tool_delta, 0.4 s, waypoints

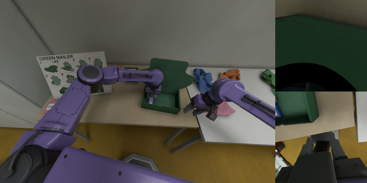R 286 490 248, -23 97 5, 95 24 -19, 44. L 102 596 418, 0 100 0, 98 0 -20, 41. Base. Head 13 52. Camera 617, 0 78 62, 100 0 0

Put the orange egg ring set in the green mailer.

R501499500500500500500 L500499497500500500515 B500500500 E497499
